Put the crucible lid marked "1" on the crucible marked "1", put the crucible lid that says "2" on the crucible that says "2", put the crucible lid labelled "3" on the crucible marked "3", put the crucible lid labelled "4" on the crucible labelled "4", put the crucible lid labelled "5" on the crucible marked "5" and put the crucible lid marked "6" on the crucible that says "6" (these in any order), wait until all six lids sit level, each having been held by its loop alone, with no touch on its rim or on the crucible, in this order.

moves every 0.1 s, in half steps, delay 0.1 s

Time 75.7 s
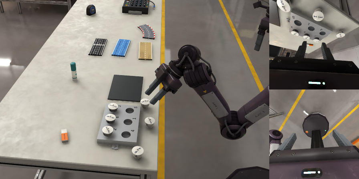C537 R642637519500600500577500564110e709565555 L517662455440579487529506404044e600688448

hold
hold
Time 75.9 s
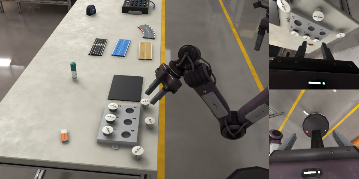C537 R642637519500600500577500564110e709565555 L517662455440579487529506404044e600688448

done
